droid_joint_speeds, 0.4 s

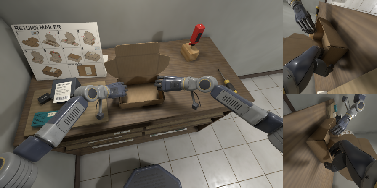R joints 49 61 -90 76 97 -35 -94, 618 -138 889, 65 7 -76, 1 100 9, 30, tips 15 23 124, 21 68 125, 4 70 125, -12 71 122, -28 72 109. L joints 35 67 -93 62 100 -38 -87, 635 107 848, 50 1 -86, -1 100 1, 12, tips 15 -37 121, 21 -63 124, 4 -64 126, -13 -67 122, -26 -71 109. Torso joints 595. Base. Camera 260 64 1473, 48 -11 -87, -19 -98 2

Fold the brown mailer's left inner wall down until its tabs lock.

[0.00, 0.00, 0.00, 0.00, 0.00, 0.00, 0.00, 0.69, 0.000, 0.000, 0.000, 0.000, 0.003, 0.002, 0.000, 0.000, 0.000, 0.000, 0.000, 0.000, 0.000, 0.000, 0.000, 0.02, 0.02, -0.05, 0.01, 0.06, 0.02, -0.03, 0.82, -0.001, 0.005, 0.008, 0.000, -0.018, 0.004, 0.002, -0.003, 0.001, 0.003, 0.015, 0.000, -0.003, 0.015, 0.000, 0.000, 0.000, 0.000, 0.000]
